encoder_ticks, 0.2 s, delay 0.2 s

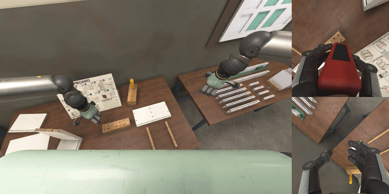R joints 121 62 -128 120 -70 -7 -9, 503 -352 362, 25 -8 -97, -86 43 -25, 40, tips 0 -30 145, 23 28 146, 0 28 146, -23 27 146. L joints 93 65 -122 124 -64 -13 27, 372 317 215, -2 -2 -100, 47 88 -2, 35, tips 0 25 144, 23 -26 147, 0 -27 147, -23 12 137. Torso joints 921. Base. Head 0 57. Camera 125 0 853, 54 0 -84, 0 -100 0
3425,2751,596,3413,1253,1971,1943,40,0,-30,145,23,28,146,0,28,146,-23,27,146,3111,2786,660,3454,1318,1900,2354,35,0,25,144,23,-26,147,0,-27,147,-23,12,137,921,0,0,2048,2049,2700

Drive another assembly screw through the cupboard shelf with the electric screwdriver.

3425,2751,596,3412,1254,1971,1943,40,0,-30,145,23,29,146,0,28,146,-23,28,146,3108,2780,661,3448,1320,1901,2353,20,0,-12,125,23,0,137,0,1,137,-23,12,137,921,0,0,2048,2049,2700
